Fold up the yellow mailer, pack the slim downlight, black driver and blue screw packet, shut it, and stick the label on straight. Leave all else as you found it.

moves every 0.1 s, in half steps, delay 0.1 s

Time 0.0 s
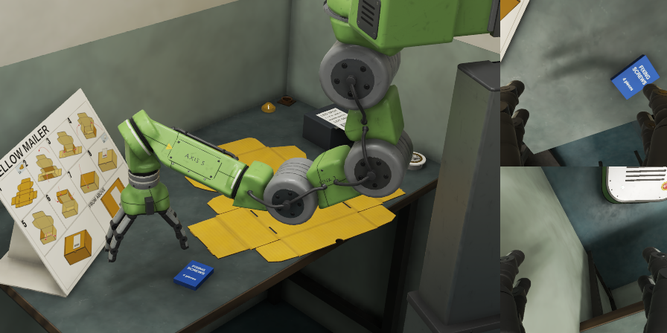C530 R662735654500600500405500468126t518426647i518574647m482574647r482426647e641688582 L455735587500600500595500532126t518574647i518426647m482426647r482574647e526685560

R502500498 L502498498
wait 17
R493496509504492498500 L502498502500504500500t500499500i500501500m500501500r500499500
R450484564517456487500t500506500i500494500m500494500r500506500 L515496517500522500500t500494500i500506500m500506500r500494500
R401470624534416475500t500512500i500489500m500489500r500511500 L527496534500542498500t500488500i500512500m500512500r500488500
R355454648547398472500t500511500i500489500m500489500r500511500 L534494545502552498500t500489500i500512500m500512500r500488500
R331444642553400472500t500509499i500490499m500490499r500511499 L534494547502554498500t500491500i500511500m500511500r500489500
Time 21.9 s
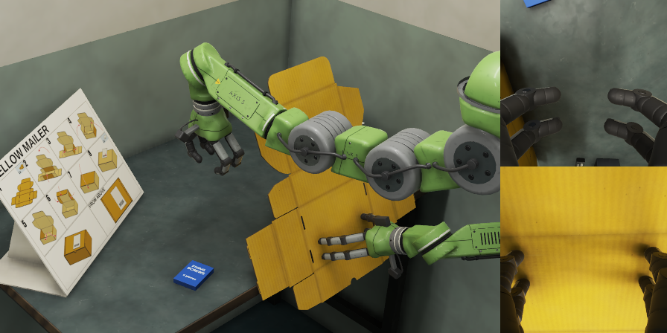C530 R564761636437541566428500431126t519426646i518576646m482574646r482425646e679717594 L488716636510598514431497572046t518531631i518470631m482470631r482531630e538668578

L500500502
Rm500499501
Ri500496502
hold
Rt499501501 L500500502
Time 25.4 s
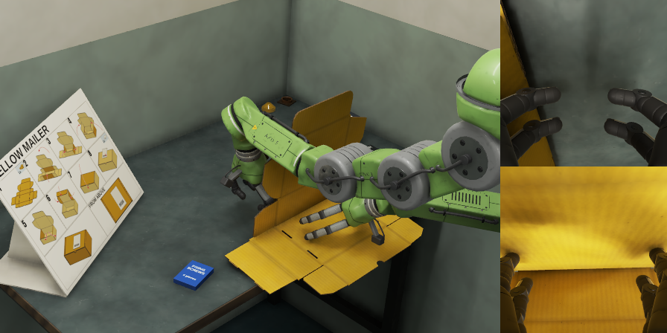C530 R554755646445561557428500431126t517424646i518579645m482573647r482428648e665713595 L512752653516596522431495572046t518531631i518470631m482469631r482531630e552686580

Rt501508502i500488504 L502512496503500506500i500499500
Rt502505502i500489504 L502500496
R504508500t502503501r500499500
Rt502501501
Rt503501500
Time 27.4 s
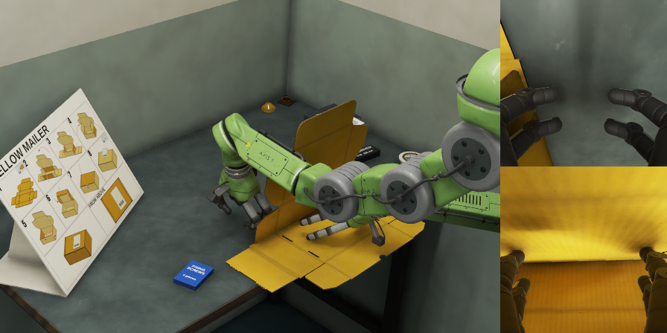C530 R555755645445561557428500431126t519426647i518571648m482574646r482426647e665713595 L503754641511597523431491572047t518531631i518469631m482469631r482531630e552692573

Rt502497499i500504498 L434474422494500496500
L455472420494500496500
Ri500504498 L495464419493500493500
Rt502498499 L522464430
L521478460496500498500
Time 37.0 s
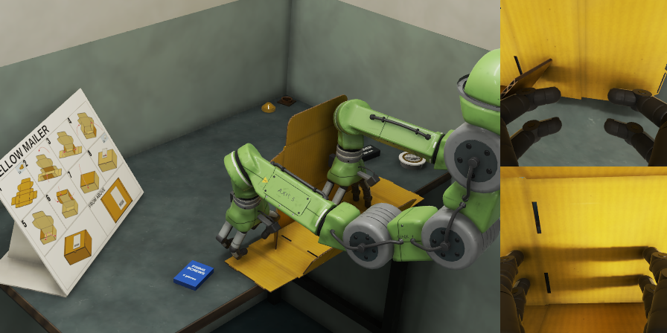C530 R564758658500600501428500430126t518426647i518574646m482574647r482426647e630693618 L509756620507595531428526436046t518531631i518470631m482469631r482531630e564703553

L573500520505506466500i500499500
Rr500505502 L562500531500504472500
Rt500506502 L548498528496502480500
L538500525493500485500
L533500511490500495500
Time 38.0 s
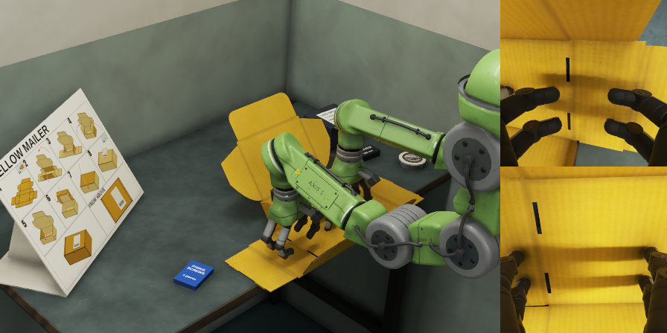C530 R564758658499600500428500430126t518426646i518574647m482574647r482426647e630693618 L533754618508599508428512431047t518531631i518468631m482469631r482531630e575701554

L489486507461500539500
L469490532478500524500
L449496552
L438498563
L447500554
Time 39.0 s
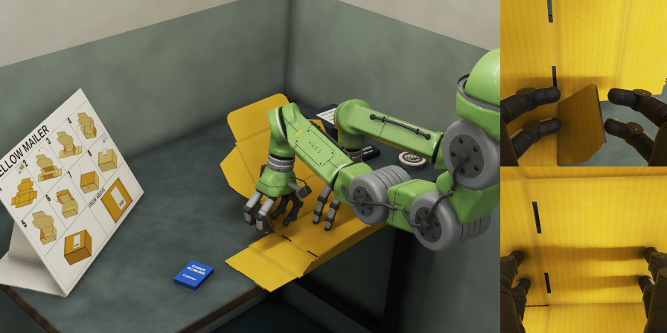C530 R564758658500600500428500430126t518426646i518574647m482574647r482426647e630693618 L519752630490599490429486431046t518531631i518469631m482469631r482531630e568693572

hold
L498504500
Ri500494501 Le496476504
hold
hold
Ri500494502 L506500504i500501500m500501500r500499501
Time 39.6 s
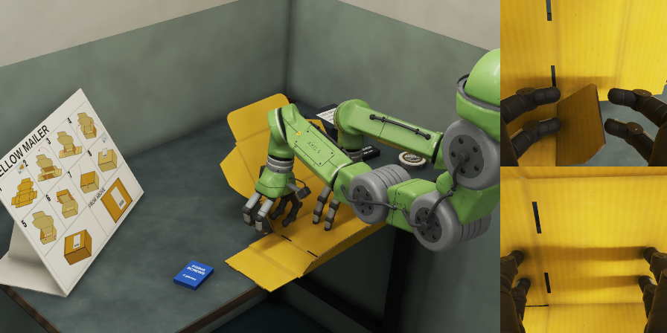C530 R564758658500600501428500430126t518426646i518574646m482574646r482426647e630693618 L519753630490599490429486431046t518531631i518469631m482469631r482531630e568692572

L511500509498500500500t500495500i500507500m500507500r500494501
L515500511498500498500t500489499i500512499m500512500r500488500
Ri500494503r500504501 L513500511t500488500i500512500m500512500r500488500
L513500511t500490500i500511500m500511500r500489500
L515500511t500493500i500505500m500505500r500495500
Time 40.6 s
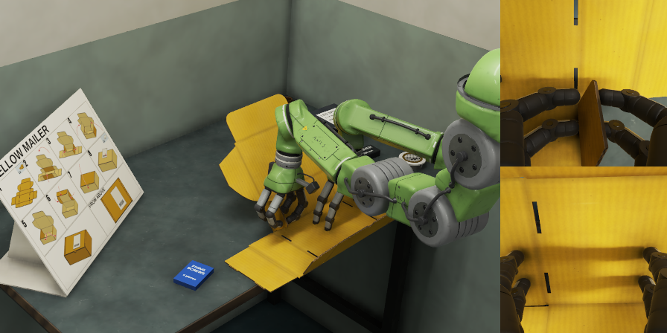C530 R564758658500600500428500430126t518426646i518574647m482574646r482426646e630693618 L525753635492599489429486431010t518518628i518492626m482491626r482509627e569690575

Lt500490497i500514494m500516493r500482491
Lt500503505i500488507m500491506r500507504
Rt500505503 Lt500504506i500486508m500489506r500508505
Lt500498501i500502501m500503500r500495498
Rm500497502 Lt500490494i500518490m500517490r500483490
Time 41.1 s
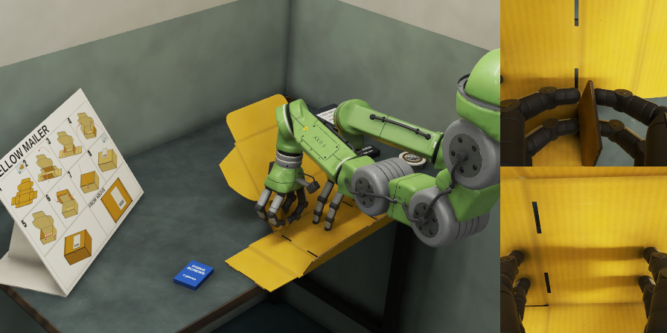C530 R564758658500600500428500430126t518426647i518574647m482574647r482426647e630693618 L525753635492599489429486431012t518514631i518486631m482487631r482514631e569690575

Lt500484489i500527482m500526483r500475483
Lt500488492i500519487m500520486r500480487
Rt499505501i500495502 L502500494500500502500
L509506487t500490493
Rt499504501m500497501 L516512481502500504500r500480486
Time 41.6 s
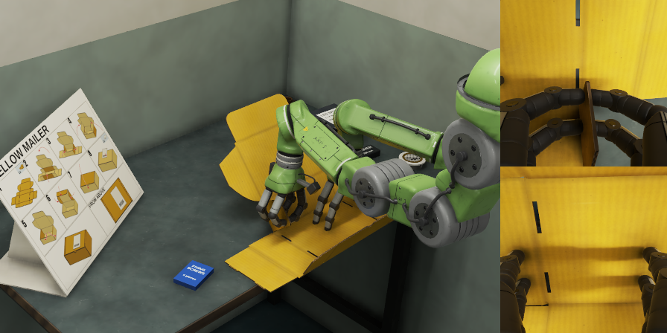C530 R564758658500600500428500430126t518426647i518574647m482574647r482426647e630693618 L525753635491599490429487431000t518509628i518494628m482493629r482508628e569691575

L518520477
Rt500504501 L520526478500502502500
Rm500497500 L520532478498502502500i500519485m500518489r500480487
L516544479503500506500t501489491m500517491r500479488
L509560485515500515500m500515494
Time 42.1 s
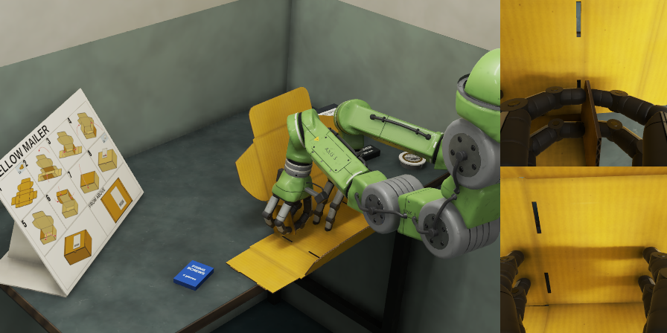C530 R564758658500600500429500430126t518426646i518574647m482574646r482426647e630693618 L529756632487599494429486431000t518510630i518495629m482495624r482510628e573696569

Rm500497501 L505562488515500515500m500516495
L501550494507498509500
L496530498500498500500
Li500517489r500478487e496484506
Rt501503502
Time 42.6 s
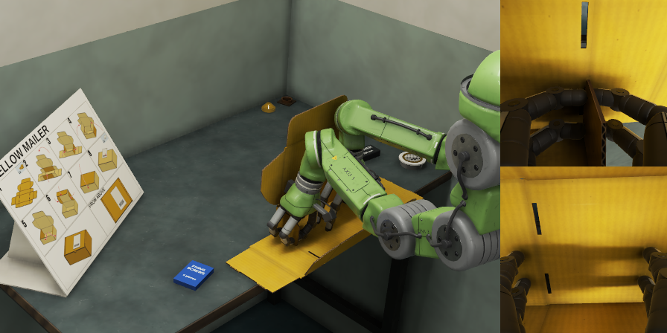C530 R564758658499600501429500430126t518426646i518574647m482573646r482426647e630693618 L530761631476597505430487430000t519511629i518496627m482495623r482511628e579704560

Rr500503501
Rm500498502
R506500501t501507500i500493501m500493501r500506500
R512470501498500500500t500512500i500489500m500488500r500511500
R532456521498498500500t500510499i500489499r500511499
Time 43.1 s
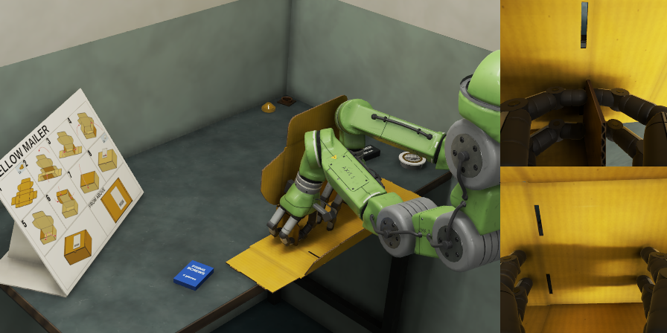C530 R565758658500600500429500430123t519431648i518569648m482569648r482431647e630693618 L530761631477597505430486430000t519511629i518496627m482495623r482511628e579703560

R562468549t500508499i500491499m500491499r500510499
R588490572t500506499i500490499m500490499r500510499
R600500581t500505500i500488500m500489500r500512500
R599500583494500499500t500506500i500488500m500488500r500512500
R597500583484502499500t500507500i500487497m500487497r500513496
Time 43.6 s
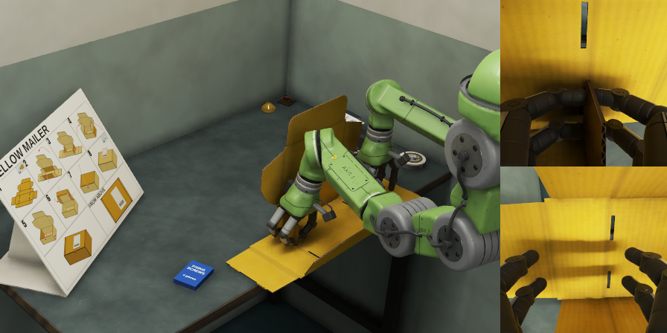C530 R585752672499600499429499429093t518443647i518552646m482552647r482448646e640693620 L530761631477597504430486430000t519511629i518496627m482495623r482511628e579703560

R599500565476502500500t500508500i500488492m500488492r500512491
R605504535472502500500t500508500i500487487m500487487r500513486
R605508493472504500500t500508497i500490487m500490487r500506492
R597512450470504499500t500509493i500496493m500496493r500504493
R587514419472502500500t500509490i500498496m500498496r500502496
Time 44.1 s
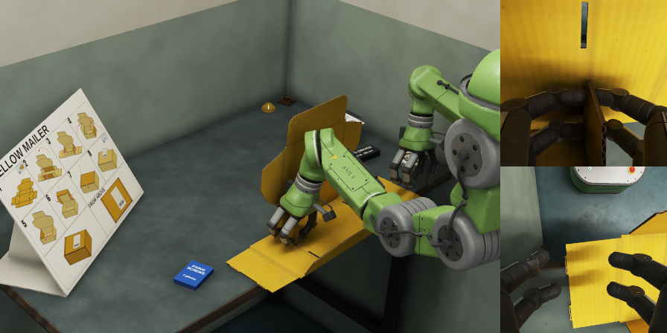C530 R612752680497597477428482433060t518456645i518532633m482532633r482466634e649690628 L530761631476597504430486430000t519511629i518496627m482495623r482511628e579703560

R580514406478500500500t500508491r500502497
R546516402486500499500t500504494e540514425
R492518401492500497500t500503495e524526430 Le495494508
R456516428498500502500t500503495e510526453
R450508478501502512500t500506500i500491497m500491497r500510497e501520484 Le496498504
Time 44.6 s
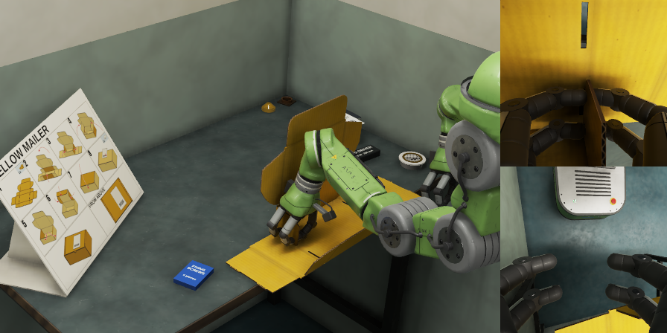C530 R622755655495594466428473436049t518467632i518531630m482531630r482468631e661694609 L530761631477597504430487429000t519511629i518496627m482495623r482511628e579702561

R454506518502502520500t500500501i500501500m500501500r500500499
R457502534506502525500t500500499i500502501m500502501r500498501
R455502538506502521500
R448502542505502514500m500503501r500498501
R436502541505500510500
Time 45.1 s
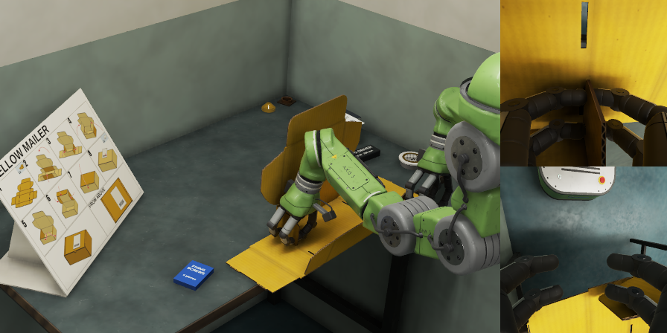C530 R612756661480593469432464436047t518468631i518531631m482531631r482469631e660697611 L530761631477597505430486429000t519511629i518496627m482495623r482511628e579702560

R427502534505500508500
R424502522505502506500m500502500
R421500507503502506500
R428500492501500508500
R439500483497500508500
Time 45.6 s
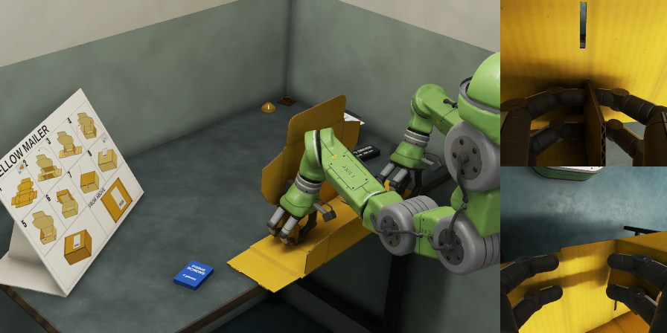C530 R594756666473592472435461435047t518468630i518531631m482532631r482469631e653698620 L530761631477597504431487429000t519510629i518496627m482495623r482511628e579702560

R454502480
R463502481498502502500m500499500
R470502493m500499500
R472500518i500502500
R488500543502500498500
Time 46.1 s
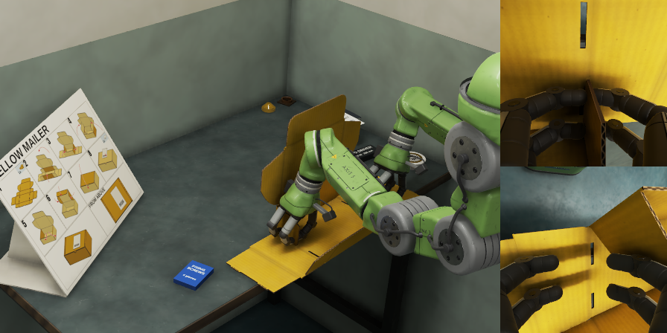C530 R584756663470591470436458436046t518468630i518531631m482532631r482469631e649698620 L530761631477597505431487429000t519511629i518496627m482495623r482511628e579702561

R515500561506500495500
R538498577509502491500
R552496593511508487500
R541494606511512485500
R510496613511512483500i500499500
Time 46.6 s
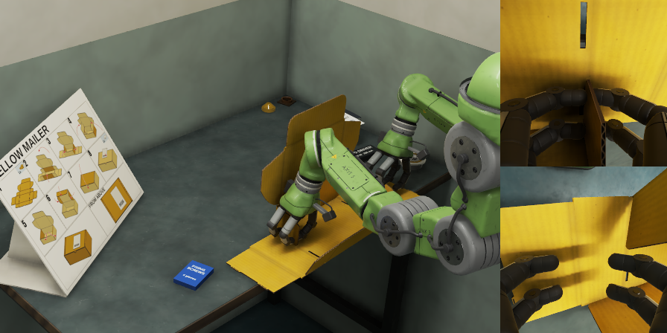C530 R593755685476595477430467436048t518468630i518532630m482532631r482469631e646694633 L530761631477597505431487429000t519511629i518496627m482495623r482511628e579702560

R474500612511512483500
R450506598513510485500
R434512573513510485500
R418520519513512485500
R416524475513512487500
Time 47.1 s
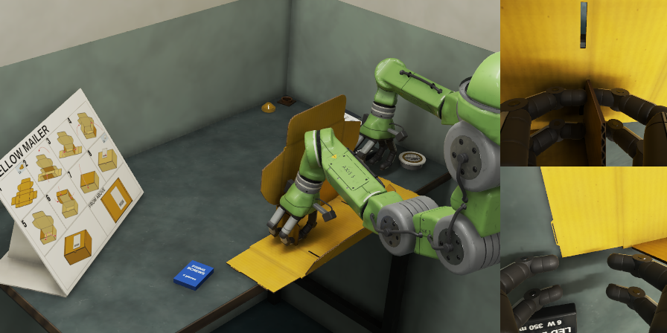C530 R584756706487598486422481441047t518468630i518531630m482532631r482469631e634684650 L530761631477597504431486429000t519511629i518496627m482495623r482511628e579702560

R443520467
R475508486
hold
hold
R498502502500500498500
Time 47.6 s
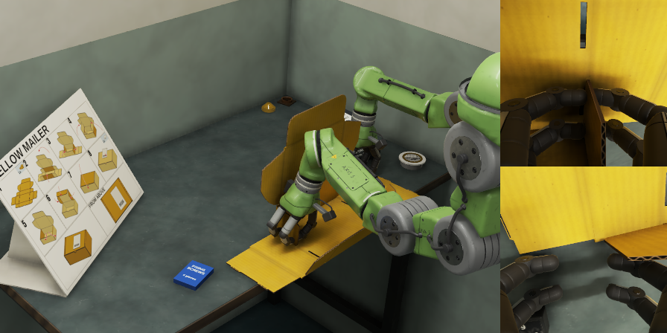C530 R575759701491599491419487443047t518468630i518531630m482532631r482469631e627683647 L530761631477597504431486429000t519511629i518496627m482495623r482511628e579702560

R496502500
R513504491
R542506477500498498500
R556504457
R548502434
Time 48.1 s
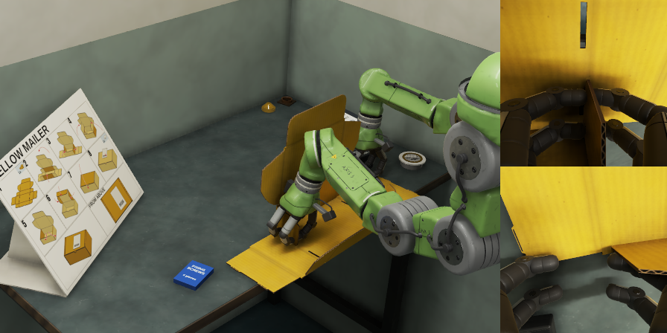C530 R580759698492599492419488443047t518468630i518531630m482532631r482469631e630686644 L530761631477597504431487429000t519511629i518496627m482495623r482511628e580702560

R527504420
R503504418e527532436 Le496500506
R493482441i500501500
R498448478
R500418498505494492500
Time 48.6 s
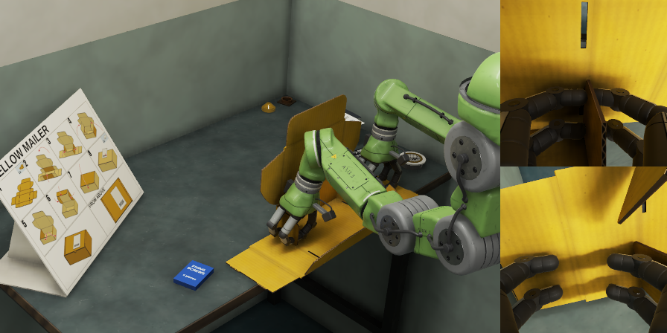C530 R585757681492599492419489443047t518468630i518531631m482532631r482469631e640695628 L530761631477597505430487429000t519511629i518496627m482495623r482511628e579702561

R496404496511486485500
R485422465518482479500
R474456426520480478500
R473508415518482479500
R477552436511488483500
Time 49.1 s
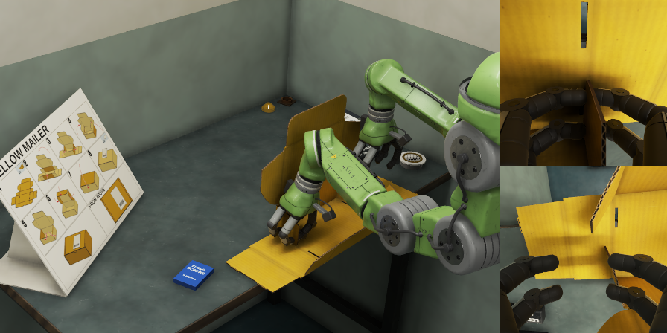C530 R583739672505600506427507432048t518468630i518532630m482532631r482469631e638688621 L530761631477597504430486429000t519511629i518496627m482495623r482511628e579702561

R487562465505492490500 L496528496
R493534489502496496500
hold
hold
R498502500
hold
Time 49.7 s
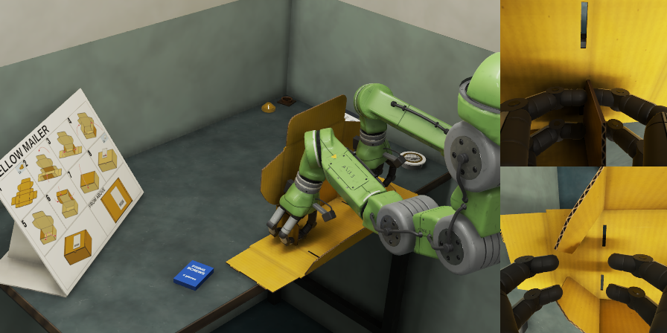C530 R581748665510599511431515430048t518468630i518532630m482532631r482469631e638693616 L530761631477597505430486429000t519511629i518496627m482495623r482511628e579702561

R500500504t500502500i500497500m500497500r500504500
R508486519t500508500i500491500m500491500r500509500
R517472534498492500500t500502501i500497500m500498500r500502500
R522472544496464500500t500505498i500492497m500491497r500508497
R522482550492434499500t500501500i500498500m500498500r500503500
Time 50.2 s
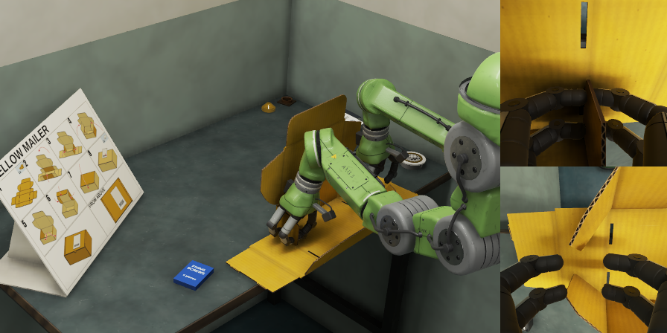C530 R584745668510599510432514428037t518473631i518526631m482526631r482475631e638692617 L530761631477597505430487429000t519511629i518496627m482495623r482511628e579702561

R522498554490412497500t500504500i500496501m500496501r500505501
R515510555490400499500i500497502m500497502
R512528549490396499500t500504500r500502500
R506540543490396499500t500500499i500498499m500498499r500503499
R500550528490396499500t500506497i500488495m500488495r500512495
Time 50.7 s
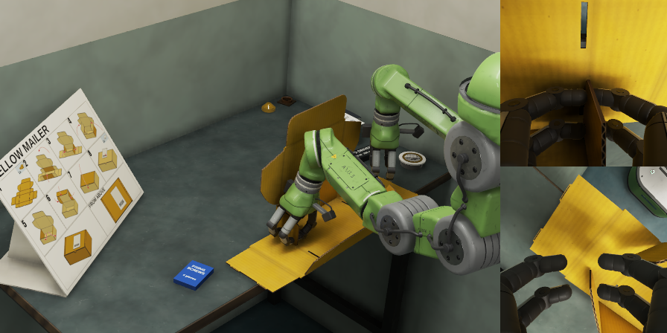C530 R589745681504600507501507400029t518477631i518522631m482521631r482479631e640695624 L530761631477597505430486429000t519511629i518496627m482495623r482511628e579702561

R494556518490402501500t500501500i500499500m500500499r500499500
R491560509494424501500t500504499i500494498m500494498r500505498
R488556499496448500500t500499502i500505502m500505502r500494502
R480536478498474500500m500504502
R473514458
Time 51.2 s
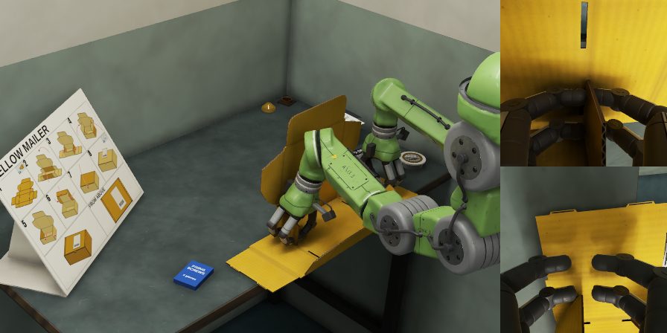C530 R588759686501600500568499427019t518481629i518516629m482516629r482484629e638700628 L530761631477597504430486429000t519511629i518496627m482495623r482511628e579702560

R479504442502500500500
R483502436
R471502437
R455502442
R446502449
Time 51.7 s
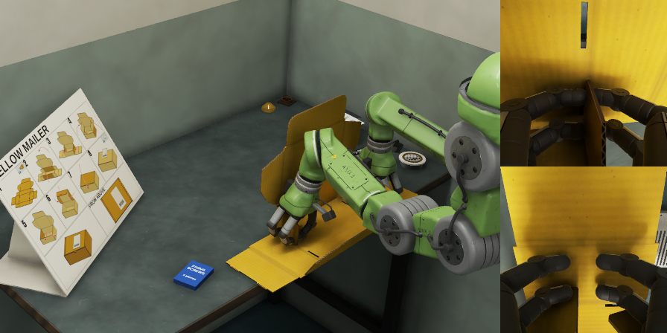C530 R583760672501600501571500429025t518480631i518520630m482520631r482480630e640703620 L530761631477597505430486429000t519511629i518496627m482495623r482511628e579702561

R448504451
R450504456
R464502469
R501502506
R538502543r500499501
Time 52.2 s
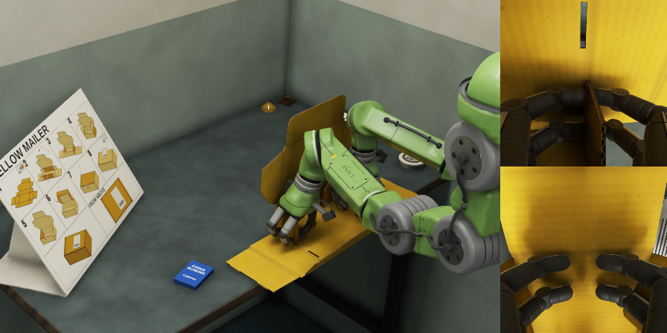C530 R572760660501600501571500429025t518480631i518520630m482520631r482480630e635702617 L530761631477597505431487429000t519511629i518496627m482495623r482511628e579702561

R561502565
R563492566
R544456548
R520420524e503480512 Le496502504
R500400500r500500499
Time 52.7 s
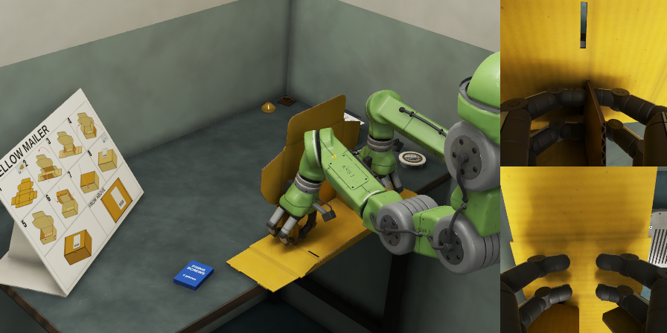C530 R585754674500600500571500429025t518480631i518520630m482520631r482479631e640701621 L530761631477597504431486429000t519511629i518496627m482495623r482511628e579701561

R491406489
R491442491
hold
hold
hold
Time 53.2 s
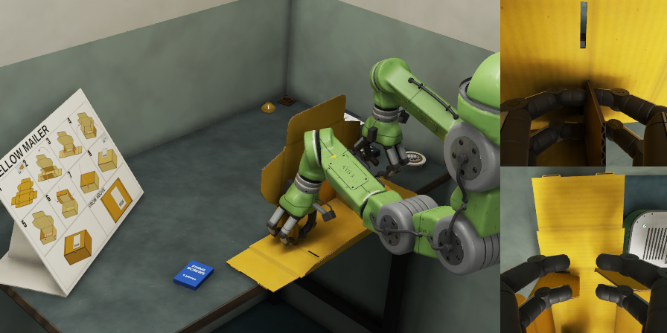C530 R585739672500600501571500429025t518480631i518520630m482520631r482479630e639695622 L530761631477597505431487429000t519511629i518496627m482495623r482511628e579701561

hold
hold
R494502501
R492502503
hold
hold
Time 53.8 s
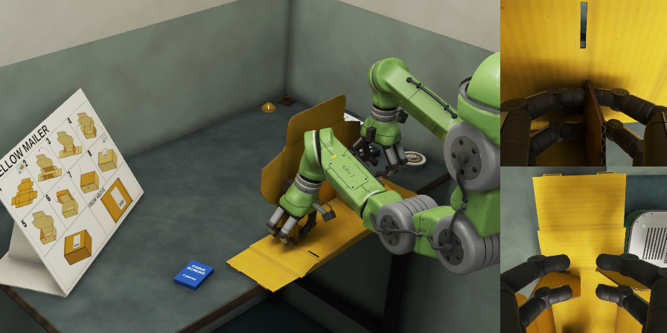C530 R584739673501600501571500429025t518480631i518520630m482520631r482479630e639695622 L530761631477597504431487429000t519511629i518496627m482495623r482511628e579701561

hold
R497500488504536500500t500496500i500505500m500505500r500496500
R494498477506574501500t500490501i500510500m500510500r500490500
R490498473508592501500t500489501i500511500m500510500r500490500
R486500473508594499500i500507500m500507500
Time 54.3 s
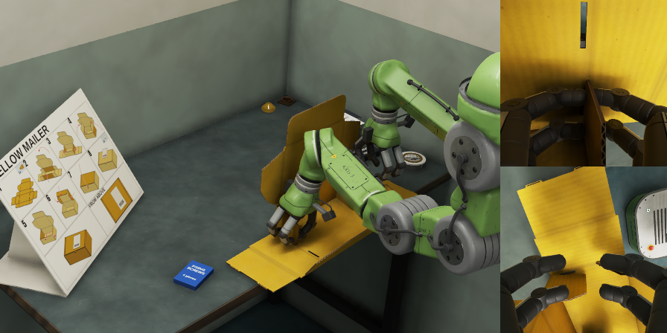C530 R584739670501600503544503410038t518473631i518526630m482526631r482474630e639694620 L530761631477597504431487429000t519511629i518496627m482495623r482511628e579701561

R482502476510594499500t500497500
R478502480510594501500t500500499
R477508482508592501500
R479514484508590501500
R483522491508580501500
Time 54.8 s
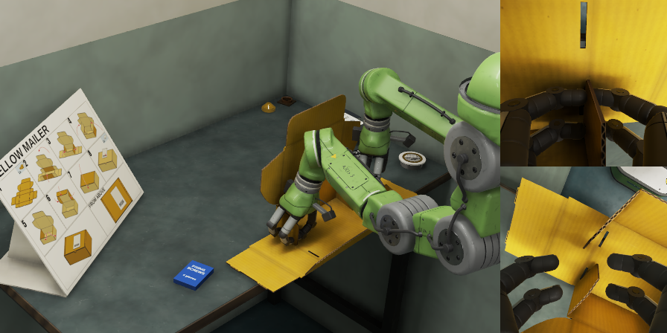C530 R580739664506599509463511408047t518469631i518531630m482531631r482469630e638690616 L529761631477597504431487429000t519511629i518496627m482495623r482511628e579701561

R490526495506566501500
R494528499502540500500
R496528502
R498520502
hold
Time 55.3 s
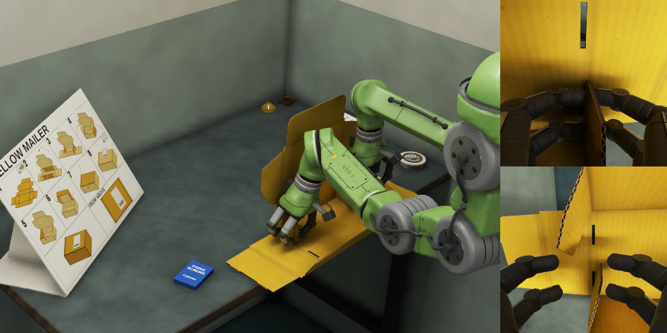C530 R579746663510599509430513430047t518469631i518531630m482531631r482469630e636689615 L529761631477597504431487429000t519511629i518496627m482495623r482511628e579701561

hold
hold
hold
R496524504t500502500i500497500m500497500r500503500
R496542504t500507500i500492500m500491500r500508500
R496536502t500511500i500488500m500488500r500512500
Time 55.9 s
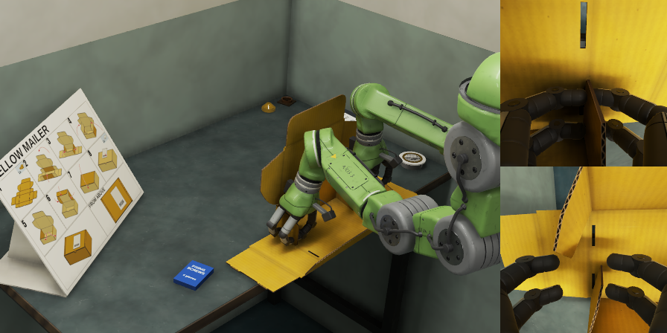C530 R579750663510599509430513429042t518471631i518528630m482528631r482472630e636692616 L529761631477597504431487429000t519511629i518496627m482495623r482511628e579701561

R494514499502498500500t500512500i500488500m500488500r500512500
R494504498t500509500i500490500m500501500r500510500
R494504498t500506500i500495500r500505500
R494504498t500495498i500497498m500494497r500503498
R492504497t500502496i500487493m500480492r500513493
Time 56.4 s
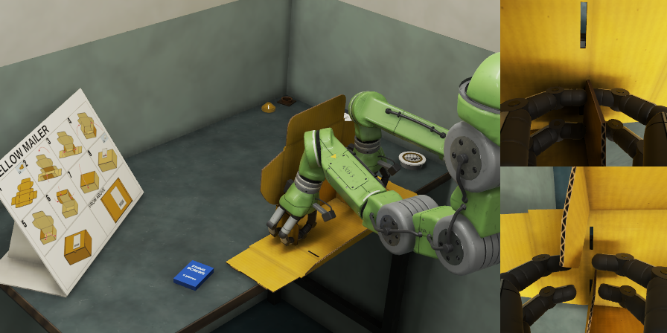C530 R578752663510599510431514429016t518484631i518516630m482524631r482484630e636692615 L529761631477597504431487429000t519511629i518496627m482495623r482511628e579701561

Rt500510493i500479487m500472486r500521487
Rt500514492i500479487m500476486r500521487
Rt500511495i500486493m500482491r500516492
Rt500506498i500492498m500485494r500513495
Rt500503499i500496500m500490496r500509497
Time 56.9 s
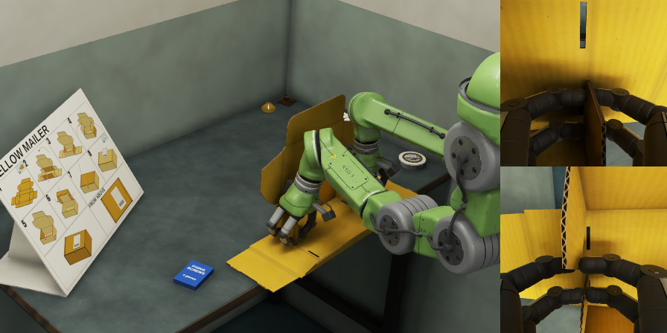C530 R577752662509599510431514429000t518488627i518503624m482509627r482493627e636692615 L529761631477597505431487429000t519511629i518496627m482495623r482511628e579701561

Rt500501500i500498501m500493497r500506498
Rt500504497i500494497m500488493r500511494
Rt500510493i500487491m500482487r500517487
R496512502m500481487r500518487
R490526501
R484538501
R478550498i500488493m500482489r500518489
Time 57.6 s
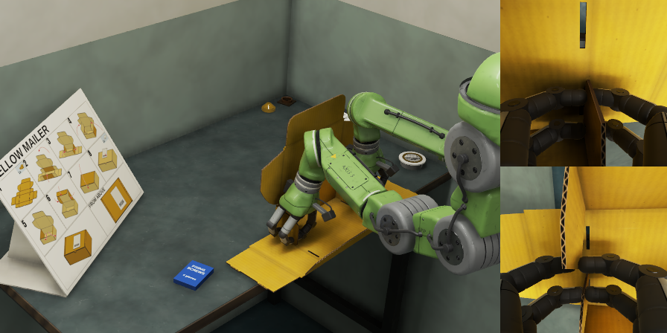C530 R577753662509599511430514429000t518487627i518503624m482507626r482491627e635693616 L529761631477597505431487429000t519511629i518496627m482495623r482511628e579701561

R476556494t500509495m500484491
R481558488m500486493r500521487
R485556487 L498522496
R491552485i500487492m500489497r500524486 L498512496
R497544488 L498506496
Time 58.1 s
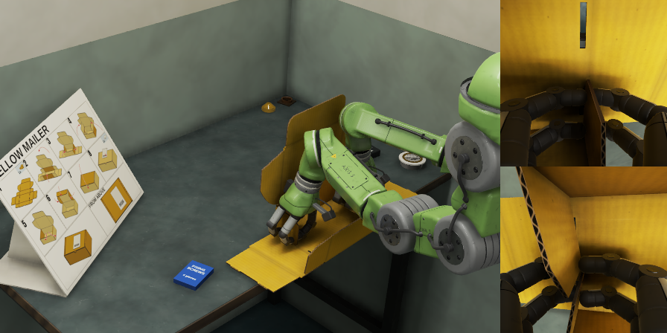C530 R572759662509599511430514430000t518487628i518503626m482503621r482486629e632694616 L529760631477597505431487429000t519511629i518496627m482495624r482511629e579701561

hold
R505530490 L496506496496500498500
Li500517487m500516493
hold
Lt500494496i500510494m500509497r500488494
Lt500501500i500501500m500501500r500499500
Li500499500m500499500r500501500
Lt500502500i500498500r500501500
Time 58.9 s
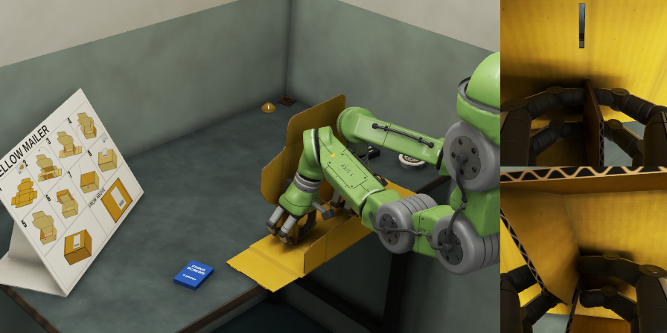C530 R571761662509599512430515430001t518487628i518503626m482503621r482486629e632695616 L529760631477597504430487430000t519511630i518495629m482495625r482511629e579701561

L498508498t500502500i500498500m500498500r500502500
Lt500503500i500497500m500498500r500503500
Lt500508500i500487501m500489503r500509501
Lt500512501i500481501m500483504r500514501
Lt500516501i500478502m500479505r500517502
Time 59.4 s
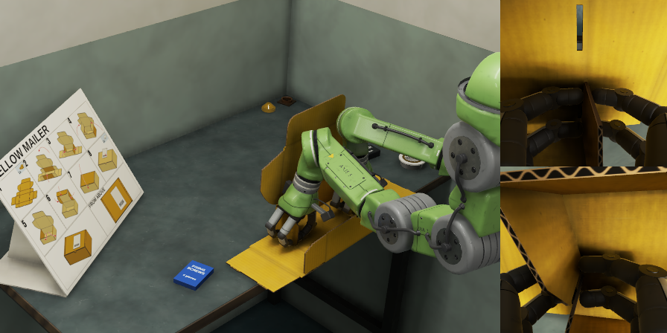C530 R571761662509599512430515430001t518487628i518503626m482503621r482486629e632695616 L529761631478598502430486430010t519516630i518490629m482491625r482515630e579701561

Li500479501m500484503r500512500
Li500482502r500507500
L500504500i500486501
L506498495498500496500i500490502
Re502514498 L517490483497498488500
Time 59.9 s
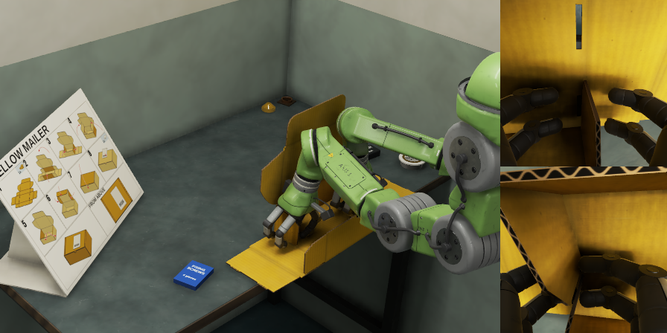C530 R571761662509599512430515430001t518487628i518503626m482503621r482486629e632695616 L529761631478598503430486430049t519532631i518467629m482470630r482531631e579701561

L524482474497496484500i500495502
L526476472498496482500i500504501
L533480465498498480500i500508500
L544490452498500478500
L524498434498500480500
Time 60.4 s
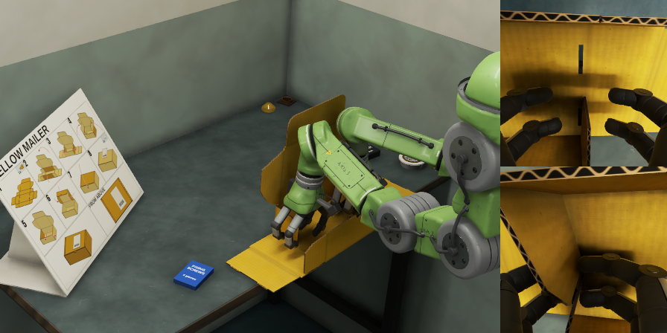C530 R571761662509599512430515430001t518487628i518503626m482503621r482486629e632695616 L536756624492600501430495428053t519532631i518463631m482469630r482531631e579698557

L472500423495500488500i500502500
L431502418495500492500
L415502417495500494500i500501500
L413502416495504492500
L415500417493506487500
